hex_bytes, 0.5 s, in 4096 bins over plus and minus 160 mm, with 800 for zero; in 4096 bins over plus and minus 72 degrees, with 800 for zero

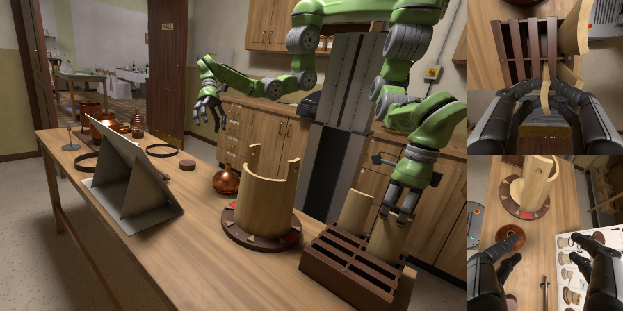R -61 211 870, 17 79 -60, -64 -38 -67, 83, tips 18 -50 147, 18 50 147, -18 50 147, -18 -50 147. L 424 298 487, -5 100 -4, 73 6 68, 6, tips 18 11 146, 18 -11 146, -18 -10 146, -18 12 146. Base. Camera 484, 4 35 94, 99 -11 0

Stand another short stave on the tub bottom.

80080080080080080056F8008008008008008008008008008008008008007F071C800800800FFF7FF78C7A180088975C80088B76080077075C800800800
